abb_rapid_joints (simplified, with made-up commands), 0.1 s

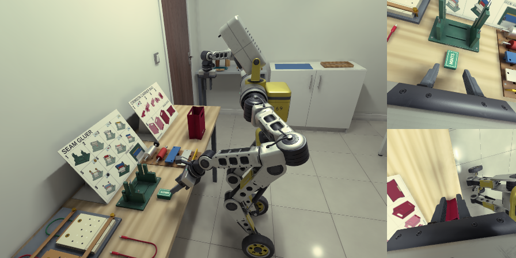R joints 148 68 -126 123 -63 96 144, 325 -288 252, 0 0 -100, -100 8 1, 24. L joints 91 113 -111 123 -112 30 15, 368 459 75, 69 -5 -72, -6 -100 0, 57. Torso joints 368. Base. Camera 119 1102 707, 20 -85 -48, -98 -19 -7
T_ROB_R: MoveAbsJ [147.9,68.4,-125.7,122.8,-63.4,96.3,144.0], v10, fine, tool0;
T_ROB_R: g_MoveTo 24.2;
T_ROB_L: MoveAbsJ [90.8,113.0,-111.2,122.5,-112.3,29.7,15.0], v10, fine, tool0;
T_ROB_L: g_MoveTo 56.9;
Set_torso [367.8];
Set_base [0.0,0.0,0.0];

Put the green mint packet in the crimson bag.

T_ROB_R: MoveAbsJ [147.8,68.3,-125.7,122.7,-63.4,96.3,143.9], v10, fine, tool0;
T_ROB_L: MoveAbsJ [91.0,111.2,-112.9,121.3,-114.4,28.4,17.1], v80, fine, tool0;
